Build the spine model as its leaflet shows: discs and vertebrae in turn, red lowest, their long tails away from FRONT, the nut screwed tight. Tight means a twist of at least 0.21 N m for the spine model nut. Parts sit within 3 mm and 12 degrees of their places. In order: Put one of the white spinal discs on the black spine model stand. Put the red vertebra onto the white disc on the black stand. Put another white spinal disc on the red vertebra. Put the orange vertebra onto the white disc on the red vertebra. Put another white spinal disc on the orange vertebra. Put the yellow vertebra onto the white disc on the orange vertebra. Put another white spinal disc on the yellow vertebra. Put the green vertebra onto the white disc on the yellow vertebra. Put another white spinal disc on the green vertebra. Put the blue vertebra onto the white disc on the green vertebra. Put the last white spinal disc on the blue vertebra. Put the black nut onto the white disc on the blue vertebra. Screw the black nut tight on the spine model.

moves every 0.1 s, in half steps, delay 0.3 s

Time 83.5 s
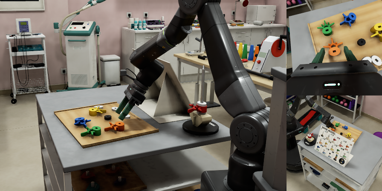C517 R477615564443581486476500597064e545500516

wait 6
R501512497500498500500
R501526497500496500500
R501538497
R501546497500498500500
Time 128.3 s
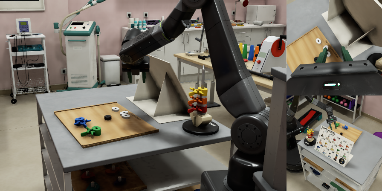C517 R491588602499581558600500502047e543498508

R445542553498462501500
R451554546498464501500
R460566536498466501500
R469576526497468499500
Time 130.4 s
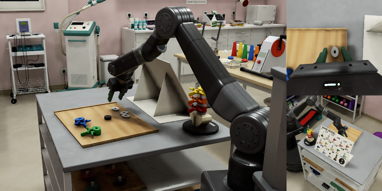C517 R467616624469584545583500556047e528519530

R502510499
R501524497500498500500
R501540497
R502544499
R502536499
R501520497
R503508497
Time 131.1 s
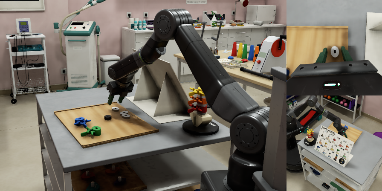C517 R467623624469584544582500557047e526523532

hold
hold
R501498497500500500460
R501498497500500500460
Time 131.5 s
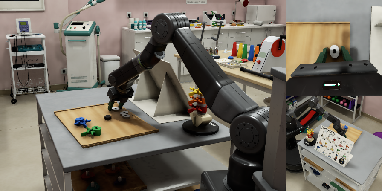C517 R467627624469584545582500557047e525524533

R502498499500500500460
hold
R502496499501500502468
hold
hold
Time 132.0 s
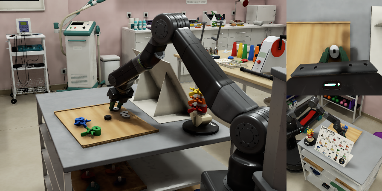C517 R467627624469584544582500557032e525525533

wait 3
R503486497
R506470493
R517446487
R526426479500502500500
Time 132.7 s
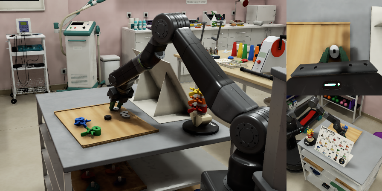C517 R467626624469584545582500557031e526524533

R538416471500504500500
R548414463499504498500
R554416456499504498500
R557420453500504500500
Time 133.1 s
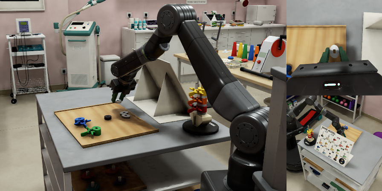C517 R472612619469584545583501556031e532514526

R559424452500506500500
R559424452502506499500
R559424452502506499500
R558424450500506500500
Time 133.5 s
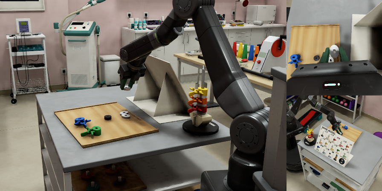C517 R485594610471584546585500553031e545500514

R563426451500506500500
R566428454500506500500
R571430456498504501500
R574434459497504499500
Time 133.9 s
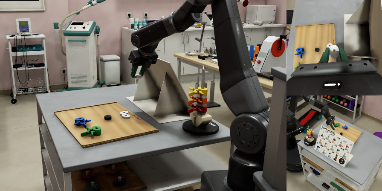C517 R498578599473583549587500549031e558490500

R579438460497506499500
R579440460497506499500
R583444460497506497500
R586448461
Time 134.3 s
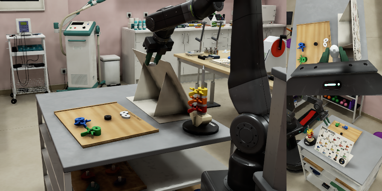C517 R514563590475584549589500546031e573484486

R588454463497504499500
R592464461497506499500
R596480464
R598498465502504499500
